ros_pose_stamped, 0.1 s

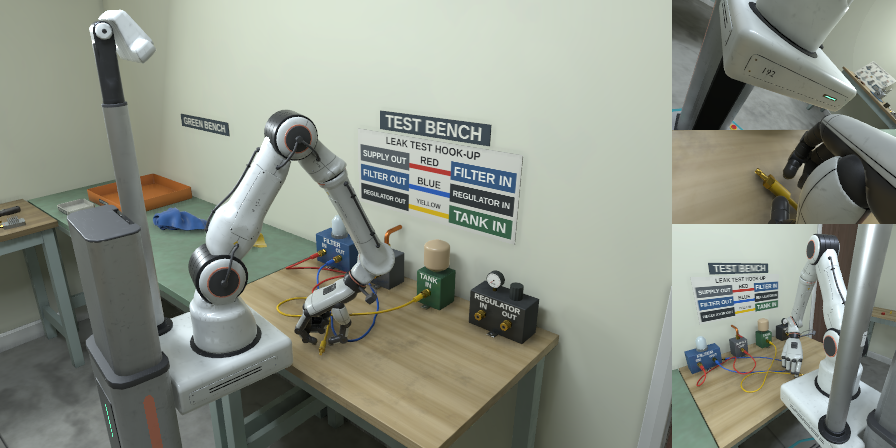R 332 -16 11, -4 5 -100, -79 61 6, 13, tips 24 42 155, 25 91 156, 9 62 105, -14 57 94, -31 55 84. Base. Camera -395 -1084 874, 55 75 -37, 80 -60 -3
pose: {position: {x: 0.3320, y: -0.0161, z: 0.0106}, orientation: {x: 0.438, y: -0.898, z: -0.033, w: 0.006}}
gripper: {position: 0.0132}
thumb: {thumb_x: 0.0243, thumb_y: 0.0421, thumb_z: 0.1548}
index: {index_x: 0.0249, index_y: 0.0914, index_z: 0.1564}
middle: {middle_x: 0.0086, middle_y: 0.0617, middle_z: 0.1052}
ring: {ring_x: -0.0138, ring_y: 0.0573, ring_z: 0.0937}
little: {little_x: -0.0306, little_y: 0.0551, little_z: 0.0843}
base: {forward: 0.0000, left: 0.0000, turn_left: 0.000}

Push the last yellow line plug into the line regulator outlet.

pose: {position: {x: 0.3314, y: -0.0161, z: 0.0000}, orientation: {x: 0.432, y: -0.901, z: -0.035, w: 0.004}}
gripper: {position: 0.0134}
thumb: {thumb_x: 0.0242, thumb_y: 0.0421, thumb_z: 0.1548}
index: {index_x: 0.0248, index_y: 0.0912, index_z: 0.1564}
middle: {middle_x: 0.0083, middle_y: 0.0619, middle_z: 0.1051}
ring: {ring_x: -0.0138, ring_y: 0.0574, ring_z: 0.0938}
little: {little_x: -0.0303, little_y: 0.0551, little_z: 0.0842}
